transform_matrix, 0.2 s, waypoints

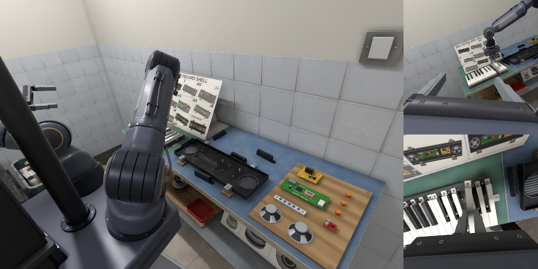R 508 164 82, 0 0 -100, -41 -91 0, 12. L 217 487 296, 87 -44 -22, -49 -78 -38, 110. Base. Camera -137 -533 546, 70 51 -51, 54 -84 -10
right matrix: 0.912 -0.411 -0.001 0.508 -0.411 -0.912 0.000 0.164 -0.001 0.000 -1.000 0.082; gripper: 0.012
left matrix: 0.003 -0.492 0.871 0.217 -0.435 -0.785 -0.442 0.487 0.901 -0.377 -0.216 0.296; gripper: 0.110
base: 0.000 0.000 0.000

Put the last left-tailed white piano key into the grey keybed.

right matrix: 0.966 -0.258 0.002 0.501 -0.258 -0.966 -0.001 0.186 0.002 0.000 -1.000 0.068; gripper: 0.000
left matrix: 0.002 -0.492 0.871 0.216 -0.435 -0.784 -0.442 0.487 0.900 -0.378 -0.216 0.296
base: 0.000 0.001 0.000
